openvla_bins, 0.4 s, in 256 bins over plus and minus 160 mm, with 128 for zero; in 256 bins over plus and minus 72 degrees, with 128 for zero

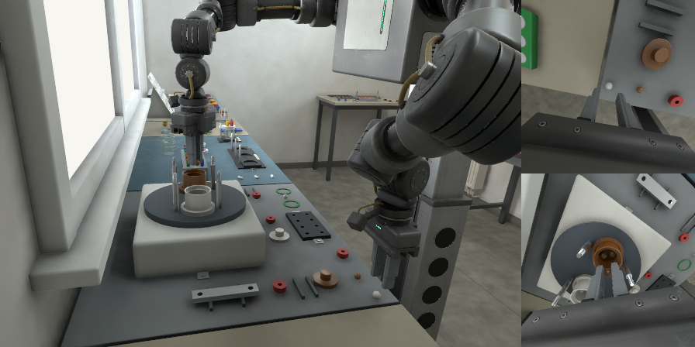R -164 -36 902, -4 94 33, 52 -26 81, 13. L 232 196 690, -3 94 33, -24 -33 91, 29. Base. Camera 454, 4 -94 -33

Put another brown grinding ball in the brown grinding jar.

128 137 131 128 128 128 20 128 138 132 128 128 128 68 128 128 128
